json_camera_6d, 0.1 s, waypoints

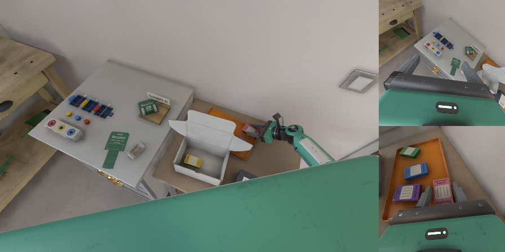R 327 17 948, -66 -11 74, 60 -67 44, 54. L -542 16 382, -4 -30 95, 99 -16 -1, 110. Base. Head -11 57. Camera 837, 0 -54 -84
{"right": {"position": [0.327, 0.017, 0.948], "rotation": [-0.452, -0.733, -0.509, 0.598, -0.672, 0.437], "gripper": 0.054}, "left": {"position": [-0.542, 0.016, 0.382], "rotation": [-0.156, -0.941, -0.301, 0.987, -0.161, -0.009], "gripper": 0.110}, "base": [0.000, 0.000, 0.000], "head": [-0.201, 1.001]}

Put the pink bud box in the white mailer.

{"right": {"position": [0.326, 0.018, 0.948], "rotation": [-0.455, -0.733, -0.505, 0.602, -0.671, 0.433], "gripper": 0.051}, "left": {"position": [-0.541, 0.016, 0.382], "rotation": [-0.155, -0.941, -0.301, 0.987, -0.160, -0.008], "gripper": 0.110}, "base": [0.001, 0.000, 0.001], "head": [-0.187, 0.995]}
